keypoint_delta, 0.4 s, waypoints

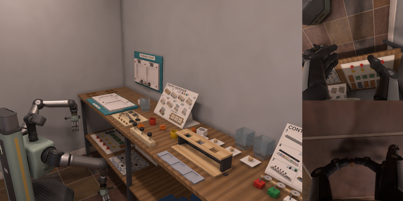R -444 1599 1772, 0 100 -2, 58 -2 -82, 9, tips 0 -17 129, 23 91 138, 0 10 130, -23 85 141. L -765 1017 2141, -1 100 -1, -27 1 96, 76, tips 0 48 145, 23 -46 147, 0 -46 146, -23 -46 147. Base. Camera 1619, 0 32 95, 100 0 0

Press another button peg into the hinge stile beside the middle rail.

R500495500506499493495499508t500503499i500500500m500495498r500497502 L500500500499500504501500496t500500500i500500500m500500500r500500500 B500500500
